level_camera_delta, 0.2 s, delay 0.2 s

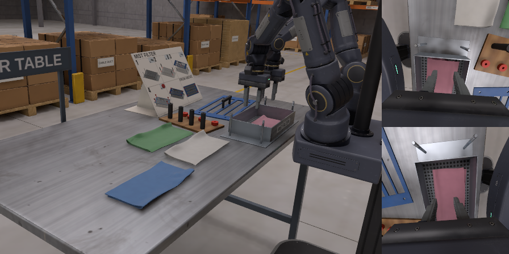R 344 362 1480, 1 100 0, 84 -1 -54, 38. L 253 361 1338, 0 100 0, -84 0 54, 38. Base. Camera 491, 2 33 94, 100 -5 0

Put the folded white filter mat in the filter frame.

R499500499500500500500 L499500499500500500500 B499596500
